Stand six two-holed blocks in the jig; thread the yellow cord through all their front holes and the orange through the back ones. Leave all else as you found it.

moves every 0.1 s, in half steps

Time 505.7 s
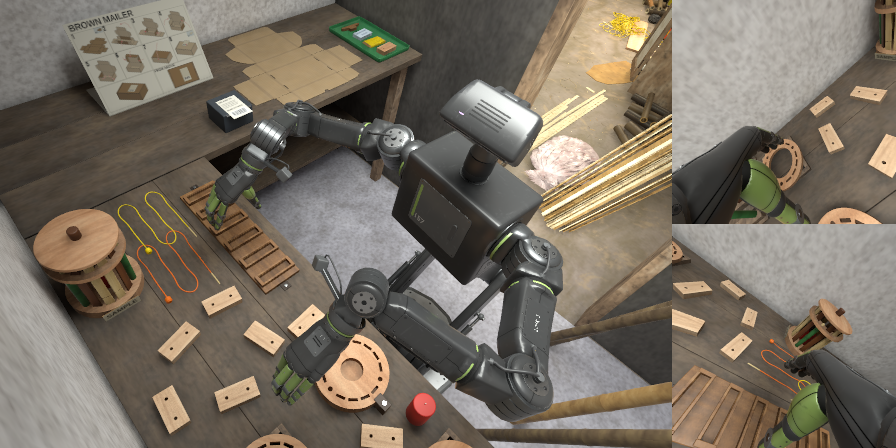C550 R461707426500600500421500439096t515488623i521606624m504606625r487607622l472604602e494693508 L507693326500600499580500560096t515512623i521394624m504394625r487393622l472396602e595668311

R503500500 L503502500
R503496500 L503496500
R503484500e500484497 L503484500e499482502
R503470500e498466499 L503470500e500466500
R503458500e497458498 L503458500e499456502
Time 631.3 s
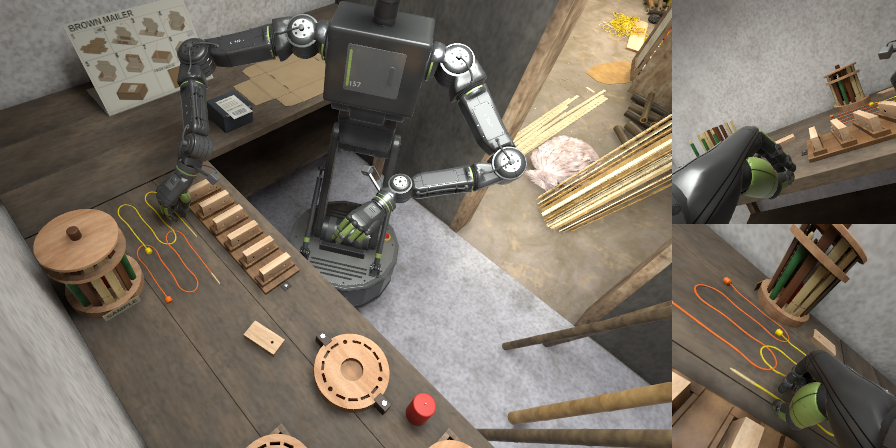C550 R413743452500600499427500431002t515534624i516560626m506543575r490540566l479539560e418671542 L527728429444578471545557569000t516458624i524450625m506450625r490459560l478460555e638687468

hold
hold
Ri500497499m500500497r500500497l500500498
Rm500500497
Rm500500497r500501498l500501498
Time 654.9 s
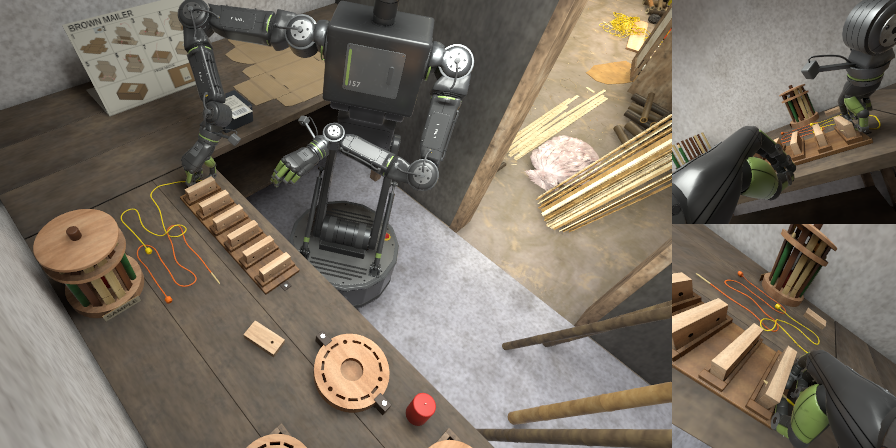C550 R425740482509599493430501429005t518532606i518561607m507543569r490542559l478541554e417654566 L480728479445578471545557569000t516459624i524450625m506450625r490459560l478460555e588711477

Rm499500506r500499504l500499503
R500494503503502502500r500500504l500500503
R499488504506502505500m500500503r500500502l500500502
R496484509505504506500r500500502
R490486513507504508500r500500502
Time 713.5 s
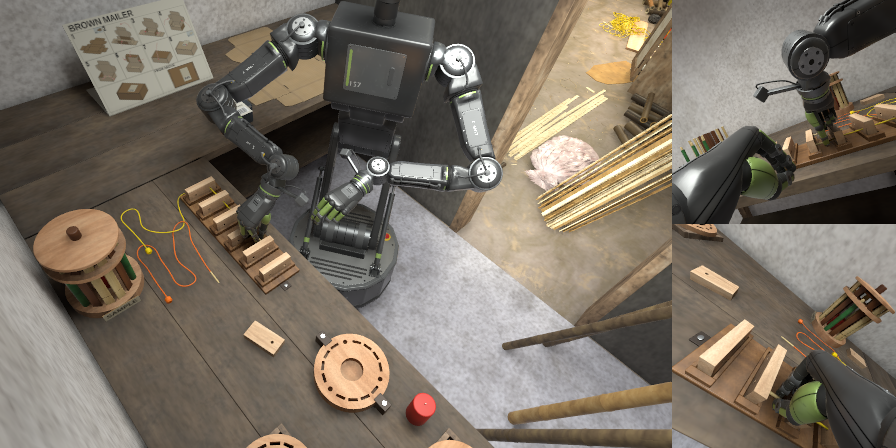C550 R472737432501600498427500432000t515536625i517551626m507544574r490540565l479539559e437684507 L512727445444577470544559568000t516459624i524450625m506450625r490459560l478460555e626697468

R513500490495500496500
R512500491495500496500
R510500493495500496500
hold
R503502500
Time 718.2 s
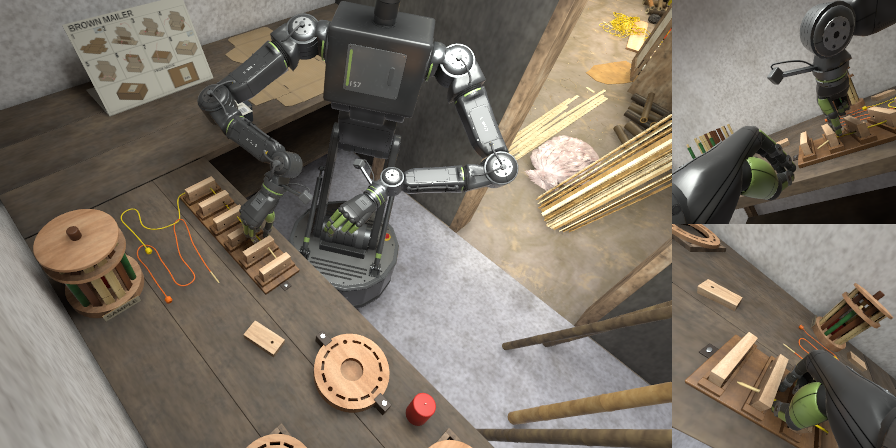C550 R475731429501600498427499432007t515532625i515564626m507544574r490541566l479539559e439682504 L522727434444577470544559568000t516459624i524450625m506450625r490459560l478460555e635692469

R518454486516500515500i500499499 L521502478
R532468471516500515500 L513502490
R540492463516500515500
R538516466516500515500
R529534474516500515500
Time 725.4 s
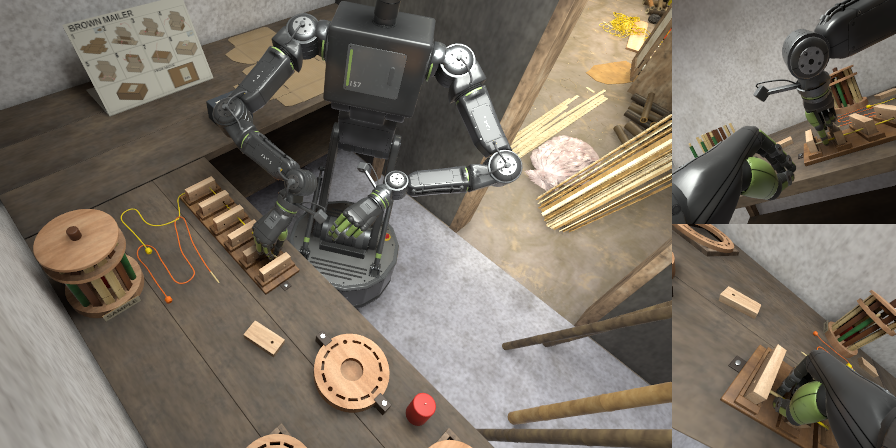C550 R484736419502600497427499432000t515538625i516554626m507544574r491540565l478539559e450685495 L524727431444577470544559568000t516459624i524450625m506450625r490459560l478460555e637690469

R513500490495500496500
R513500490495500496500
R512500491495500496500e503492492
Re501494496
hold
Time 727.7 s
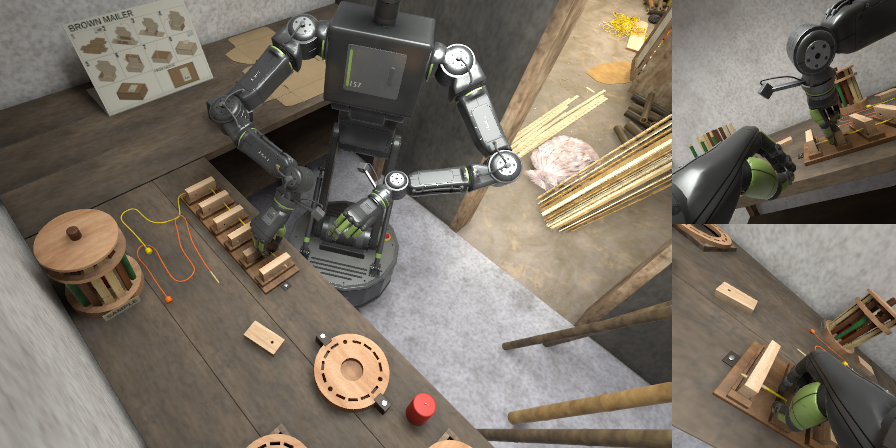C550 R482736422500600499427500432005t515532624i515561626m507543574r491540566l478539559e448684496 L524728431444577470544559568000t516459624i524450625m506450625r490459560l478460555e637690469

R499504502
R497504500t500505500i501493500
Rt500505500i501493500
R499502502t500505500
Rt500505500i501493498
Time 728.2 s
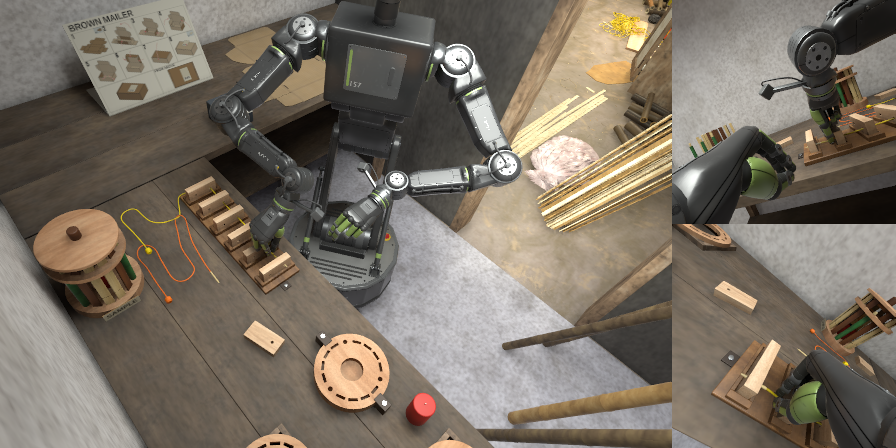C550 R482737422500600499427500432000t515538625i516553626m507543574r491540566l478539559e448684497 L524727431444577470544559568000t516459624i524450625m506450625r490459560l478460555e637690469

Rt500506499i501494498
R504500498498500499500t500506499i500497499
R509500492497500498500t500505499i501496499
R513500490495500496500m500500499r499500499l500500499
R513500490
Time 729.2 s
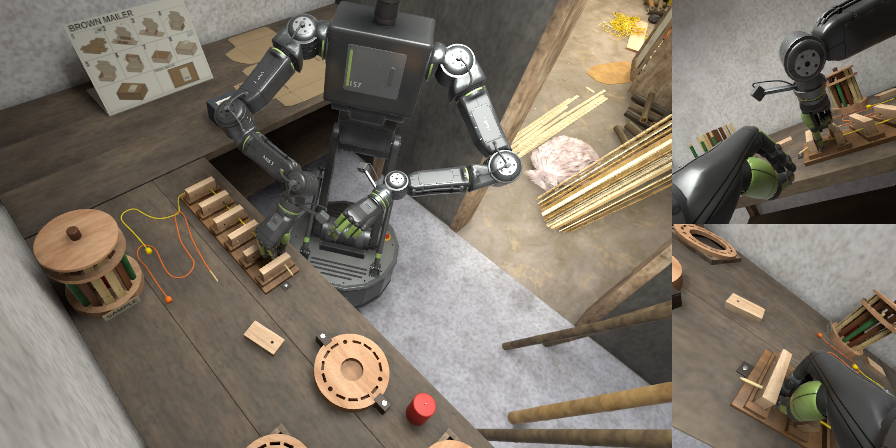C550 R487736417504600495427500432000t515539625i517553626m507543572r490540565l478539559e451686494 L524727431444577470544559568000t516459624i524450625m506450625r490459560l478460555e637690469

R503500500
R503500500498498499500
hold
hold
Ri500496499 L506502495
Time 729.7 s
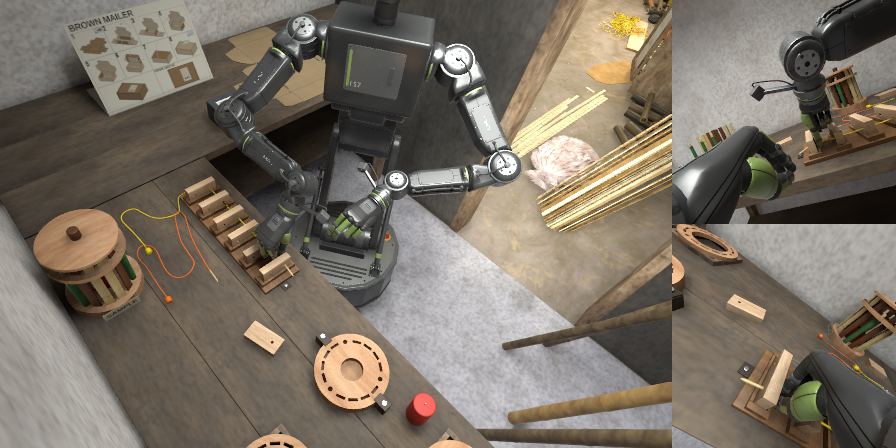C550 R487736416505600494427500431000t514539625i517552626m507543572r490540565l478539559e451686494 L524728431444577470544559568000t516459624i524450625m506450625r490459560l478460555e637690469

R502498501t501502499i500499500l501500500 L511502488
R500498503t501497499i499505500m500500501r500500501 L514500488
R498498503t501494499i498511500m499500502l501500501 L513502490
R498486503504502505500t501494499i498512500l500500501
R502468501508502509500i499507499e510476480
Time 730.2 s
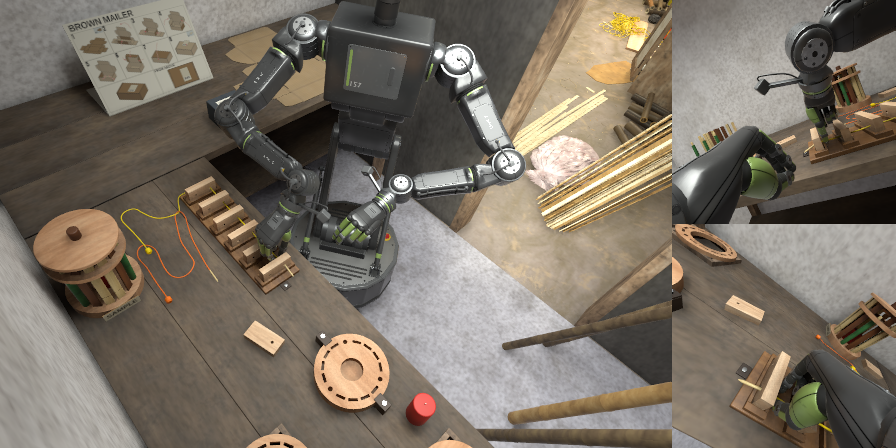C550 R487734416503600496427499432004t515533624i515562626m506543574r490540566l479539559e451685494 L527728428444577470544559568000t516459624i524450625m506450625r490459560l478460555e639689470

R509454494513500512500i500502499e521460466
R516452485516500515500
R532466471518500516500
R540492463519500514500
R536518465516500515500
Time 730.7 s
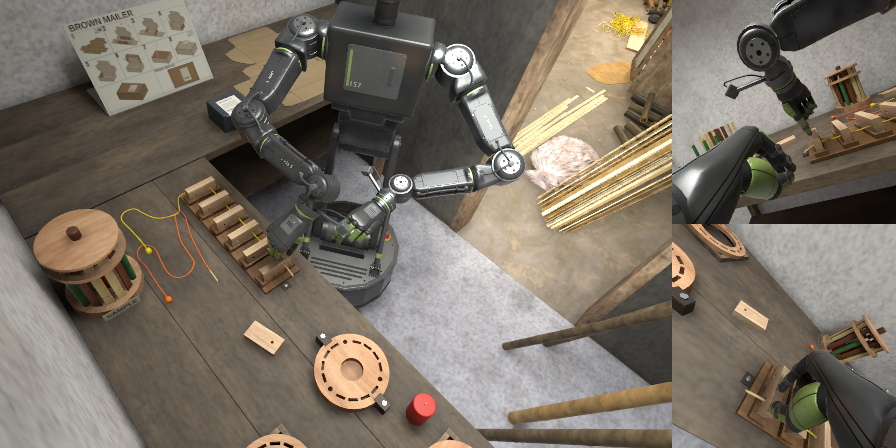C550 R494726410489599512427500432005t515532624i516561625m506543574r490540566l478539560e465676482 L527728428444577470544559568000t516459624i524450625m506450625r490459560l478460555e639689470

R528536476516500515500
R514544488513500512500
R505546496510500510500
R499538502 L499500502
R498528503500500503500 L499500502501500498500
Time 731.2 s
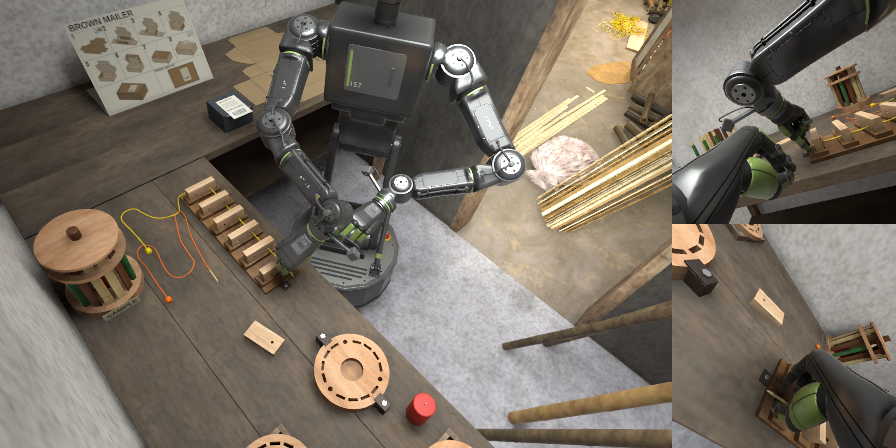C550 R496736407480596521427500432005t515532624i516561625m506543574r490540566l478539560e481678478 L527728428444577470544559568000t516459624i524450625m506450625r490459560l478460555e639689469

R498516503
hold
hold
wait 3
L496500502
hold
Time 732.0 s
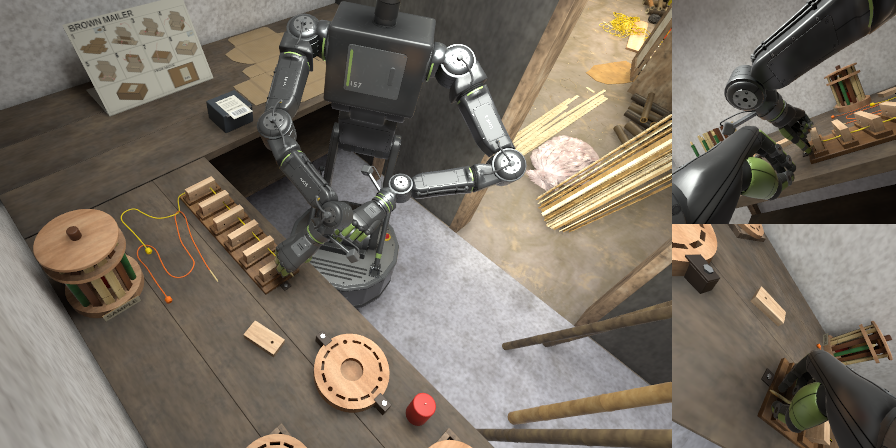C550 R496738407479596521427499432005t515532624i516561625m506543574r490540566l478539560e482679478 L527727428444578470545558568000t516459624i524450625m506450625r490459560l478460555e639689469

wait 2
R496502502t500505500i500496500 L500502503
R496504502
Ri500496500
Rt500504500i500496500
Rt500504500i501496500
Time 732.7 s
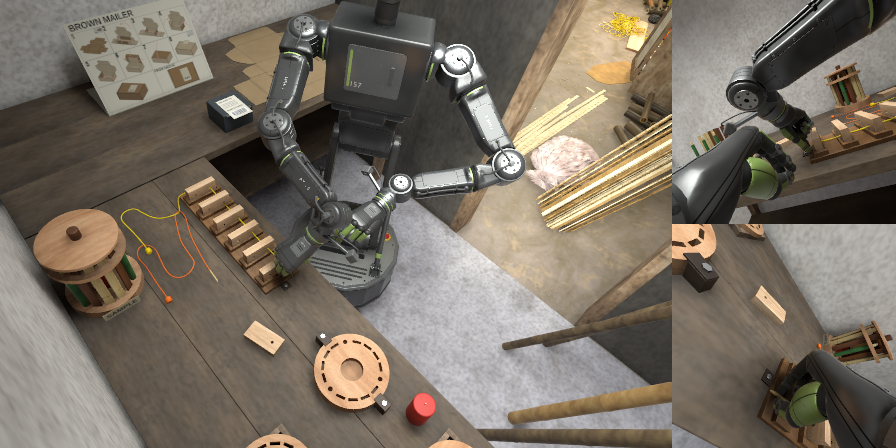C550 R496738407479596521427499432000t515537624i516557625m506543574r490540566l478539560e481679478 L527728428444578470545558568000t516459624i524450625m506450625r490459560l478460555e639689469

R499500502498500499500i501496500
R499498502495500496500t500500499i500499500
R499498502492500491500m500500499l501500499
R500496500487498488500r500500499
R500496497482500484500t500502500i500498499
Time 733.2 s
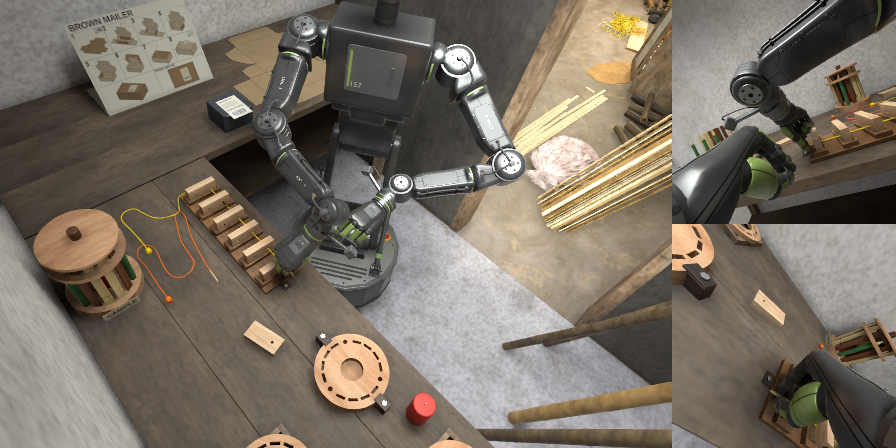C550 R496737407485598515427499431000t515537624i516555626m506543574r490540565l479539559e477680480 L527728428444578470545558568000t516459624i524450625m506450625r490459560l478460555e639689469

R498498499479500482500m500500499l500500499
R499498502479500482500
R500498500484500485500i500499500e469502512
R504498495490500490500
R512498487495500494500
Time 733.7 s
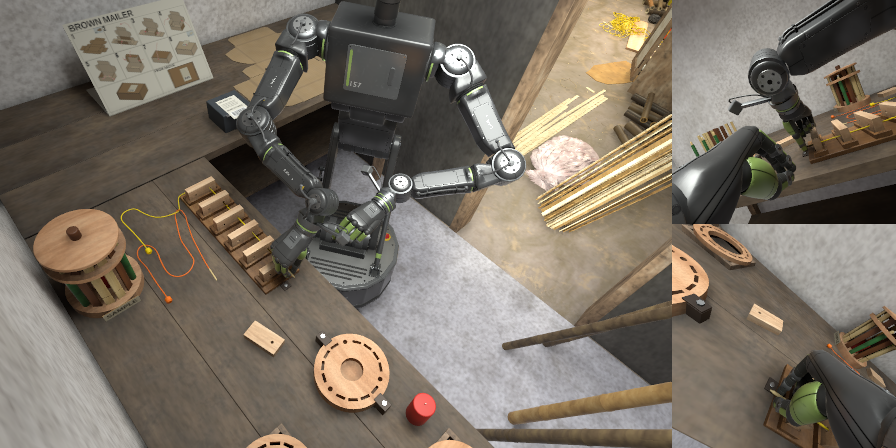C550 R497737405499600499427499432000t515538624i516555626m506543573r490540565l479539558e468682483 L527728429445578470545558568000t516459624i524450625m506450625r490459560l478460555e639689469

R519500482497500498500
R520502480
R519502482
R520502480498500499500
R520502480
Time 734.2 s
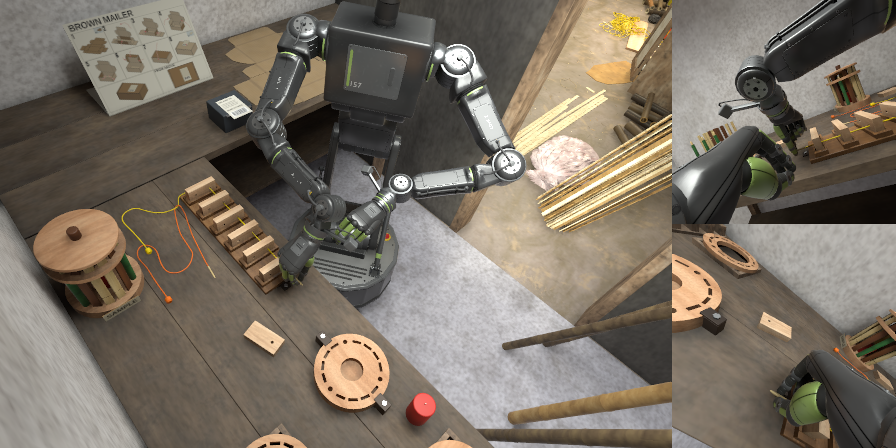C550 R503737399501600498427499432000t515538624i516555626m506543573r490540565l479539558e475682481 L527728428445578470545558568000t516459624i524450625m506450625r490459560l478460555e639689469

R519506482498500499500t501501500
R518508483
R515514484498500499500
R515518484
R511520488498500499500
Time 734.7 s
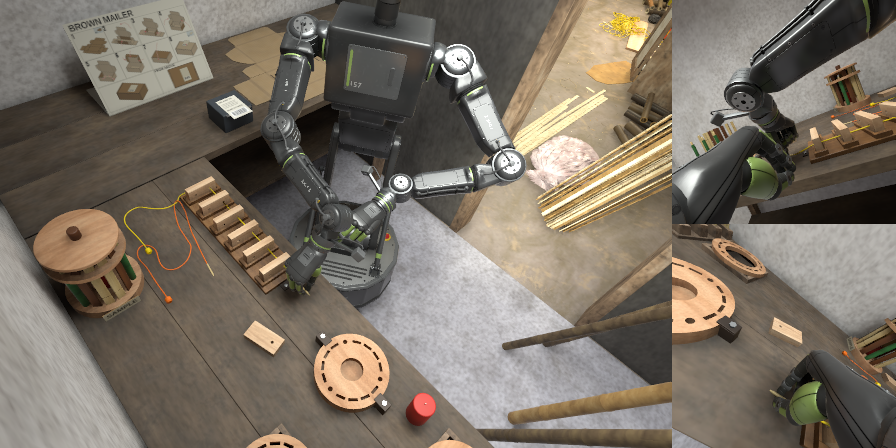C550 R508740394502600497427499432000t515538624i516555626m506543573r490540565l479539558e485681478 L527728428444578470545558568000t516459624i524450625m506450625r490459560l478460555e639689469

R509518492e524490495
Re512490497
hold
R498500503498500499500
hold
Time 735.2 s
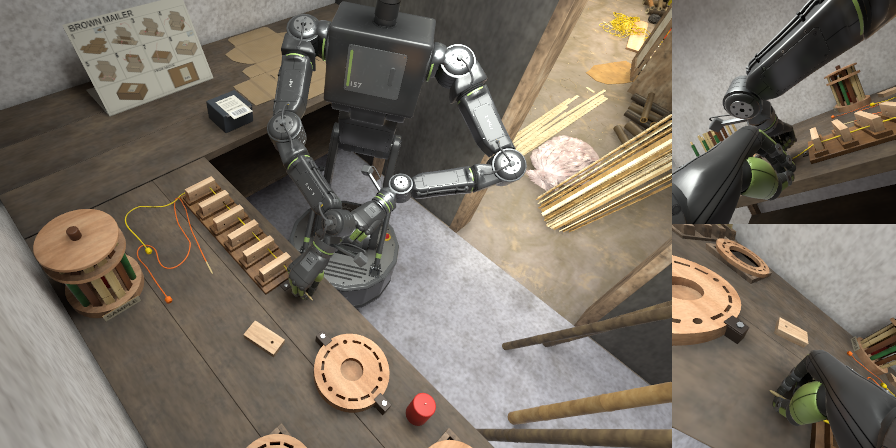C550 R509742392502600496427499431000t515538624i516555626m506543573r490540565l479539558e488680478 L527728428444578470545558568000t516459624i524450625m506450625r490459560l478460555e639689469

hold
hold
R499500502t500501500i500499500
R498500503t500499500i500501500
R498496503t500497500i500503500
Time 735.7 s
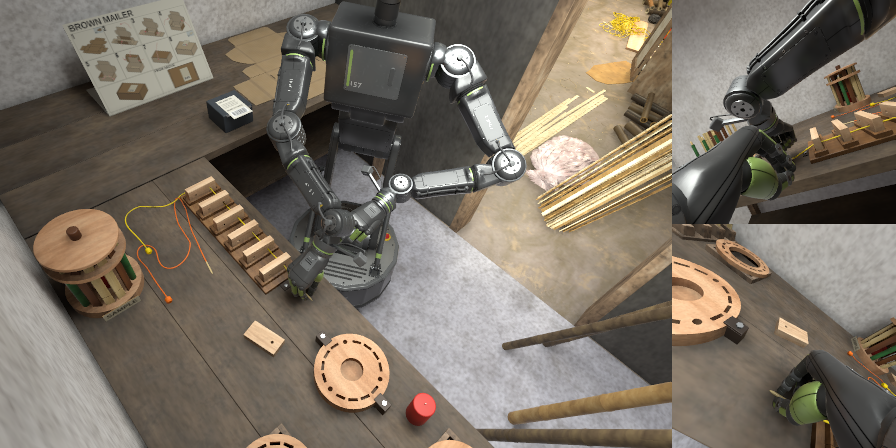C550 R509742392503600496427499431000t515538625i516555626m506543573r490540565l479539558e488680478 L527728428444578470545558568000t516459624i524450625m506450625r490459560l478460555e639689469

R498484503t500495500i499505500
R498468503502500501500t500495500i499506500m500500501l500500501e493476492
R494454505r500500501
R486444509502500501500
R476438515502500501500i500501500
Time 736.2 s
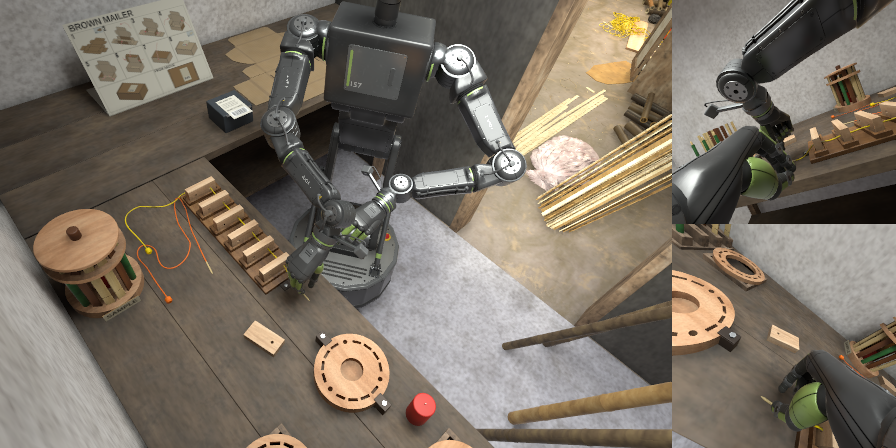C550 R507732393501600497427499431005t515532625i515561626m506543574r490540565l478539559e483676477 L527728428444578470545558568000t516459624i524450625m506450625r490459560l478460555e639689469

R471438518503500502500
R472450517m500500501
R483468512
R492484507
hold
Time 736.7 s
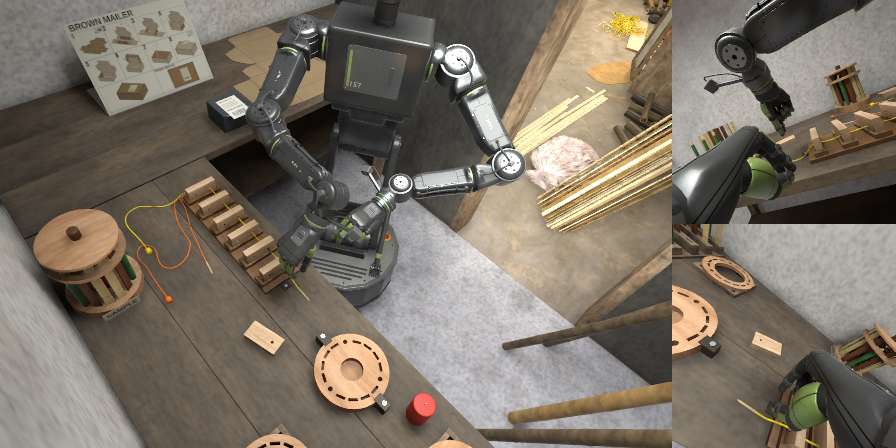C550 R502720396500600498427499431005t515532625i516561626m506544575r490540566l478539559e475671477 L527728429444578470545558568000t516459624i524450625m506450625r490459560l478460555e639689469

hold
hold
hold
Rt499495501i499507501
Rt499482502i498521502
Rt500468501i499535500
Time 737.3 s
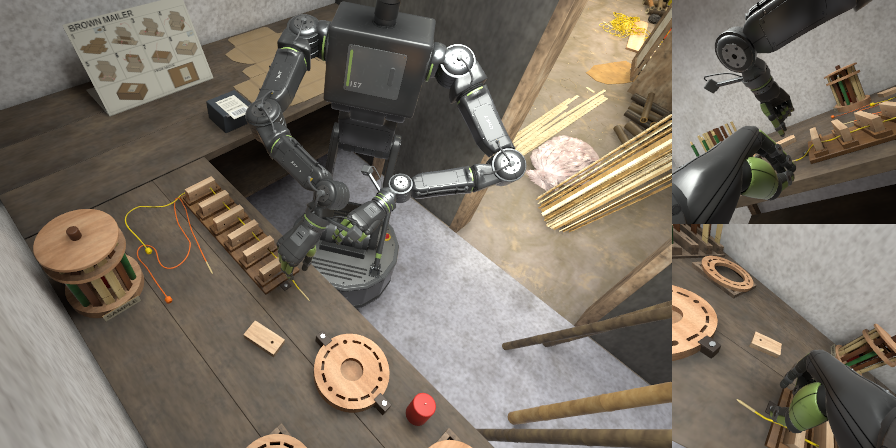C550 R502720396500600499427499431023t514521626i514575628m506544575r490540566l478539559e475671477 L527728428444578470545558568000t516459624i524450625m506450625r490459560l478460555e639689469

Rt501465498i500536497
Rt501473496
hold
hold
hold
Rt500501501i501499501
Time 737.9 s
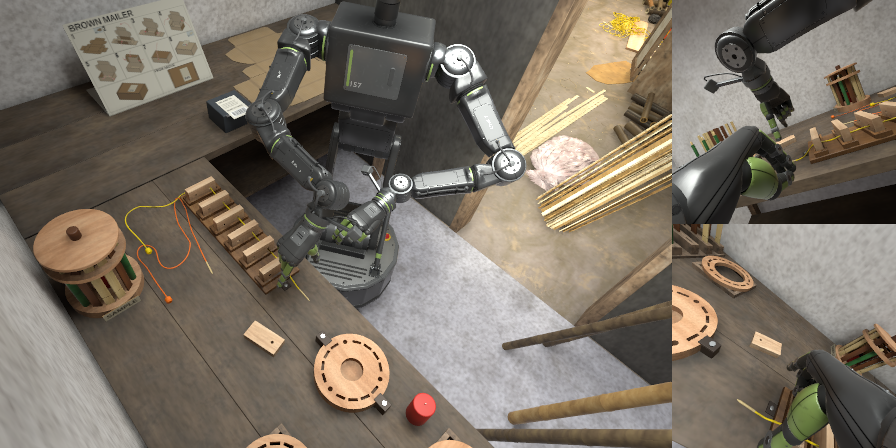C550 R502721396500600499427499431071t515488623i515605624m506544575r490540566l478539559e475671477 L527728428444578470545558568000t516459624i524450625m506450625r490459560l478460555e639689469

Rt500515501i501488501
Rt500517499i500489501
Rt500513500i500487495
Ri499488487
Rt501500499i501487483
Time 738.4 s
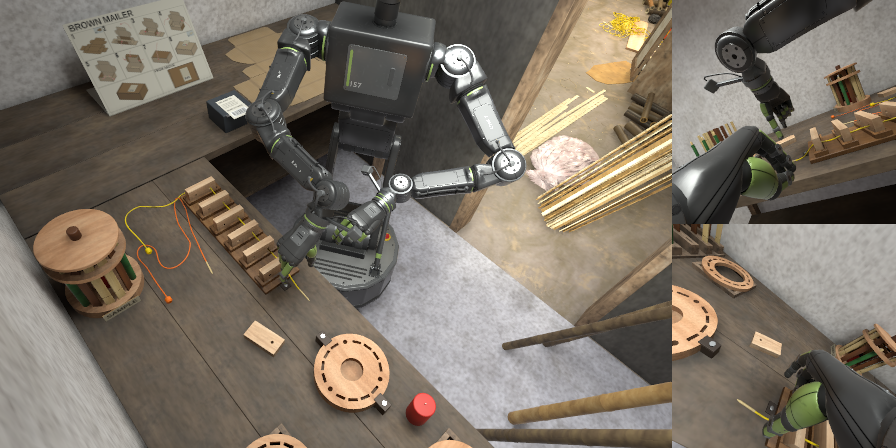C550 R502721396500600499427499431043t515506626i515585620m506544575r490540566l478539559e475671477 L527728428444578470545558568000t516459624i524450625m506450625r490459560l478460555e639689469

Rt500498497i501489488
Rt501505494i502489495
Rt500511485i501490499
Rt500511484i501488500
Rt500508488i501495500
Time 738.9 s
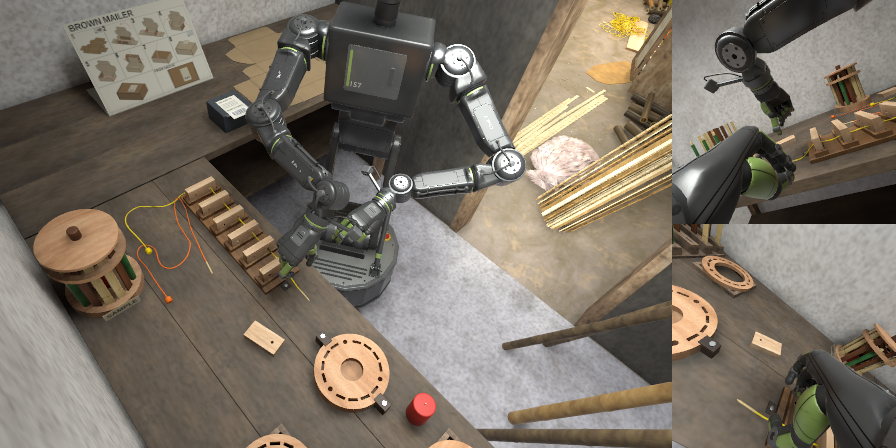C550 R502720396500600499427499431025t516515612i517567608m506543575r490540566l478539559e475671477 L527728428444578470545558568000t516459624i524450625m506450625r490459560l478460555e639689469

Rt501508495i501495500
Rt501511499
Rt501511500i500497500
Rt501508500i500499500
Rt500497499i500498499m500500499
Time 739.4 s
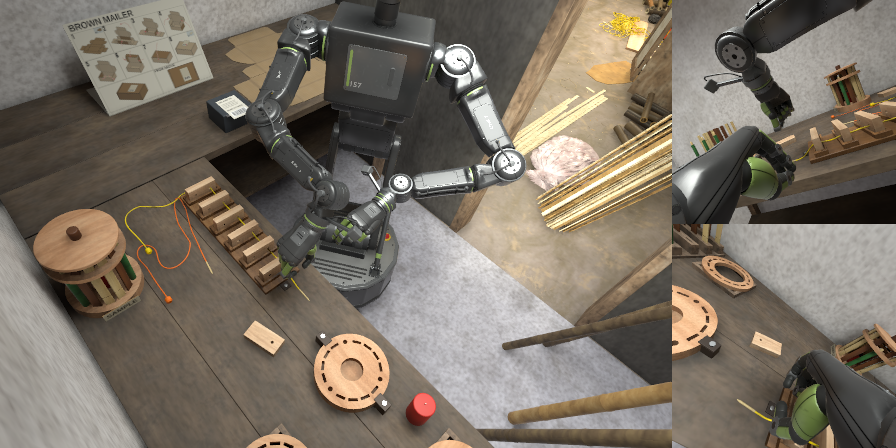C550 R502721396500600499427499431009t517529607i518563608m506543575r490540566l478539559e475671477 L527728428444578470545558568000t516459624i524450625m506450625r490459560l478460555e639689469

Rt500501499i500499499m501500500
hold
hold
Rm499500500
Rt500499500m499500499
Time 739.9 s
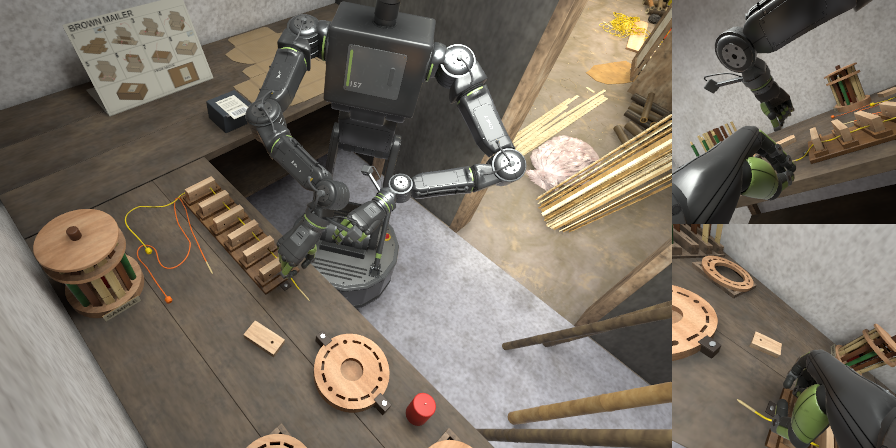C550 R502721396500600499427499431007t517530606i518562607m506543574r490540566l478539559e475671477 L527728428444578470545558568000t516459624i524450625m506450625r490459560l478460555e639689469

R488502506t501501500m499500500
R474502511500502500500m500500499
R451502518500504500500t500501500r500500499l501500499e462496511
R428502523500506500500e443492520
R410502530500508500500t500501500m500500501r500500501l500500501
